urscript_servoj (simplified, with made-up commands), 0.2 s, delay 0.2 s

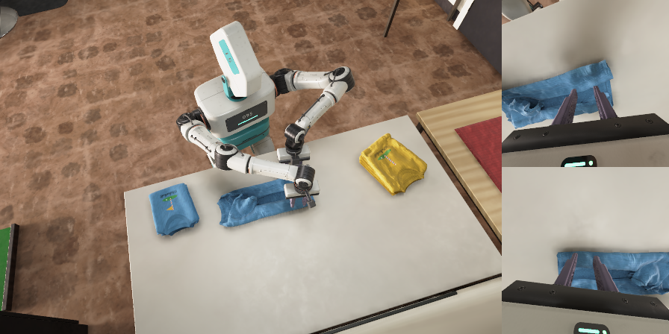R joints 109 -7 -108 41 -62 94 66, 555 10 81, -3 -2 -100, -36 -93 3, 39. L joints 123 27 -108 109 109 -72 56, 432 58 80, 17 -10 -98, 36 93 -4, 41. Torso joints 201. Base. Camera 961 -338 1344, -46 18 -87, 48 88 -7
right: servoj([1.9085, -0.1220, -1.8850, 0.7149, -1.0801, 1.6408, 1.1595])
right: rq_move(177)
left: servoj([2.1484, 0.4756, -1.8787, 1.8970, 1.9085, -1.2547, 0.9706])
left: rq_move(174)
set_torso([0.201])
set_base([0.000, 0.000, 0.0000])

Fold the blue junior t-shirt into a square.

right: servoj([1.9105, -0.1132, -1.8847, 0.7287, -1.0805, 1.6356, 1.1638])
left: servoj([2.1488, 0.4723, -1.8785, 1.8950, 1.9093, -1.2560, 0.9712])
set_base([0.000, 0.000, 0.1422])
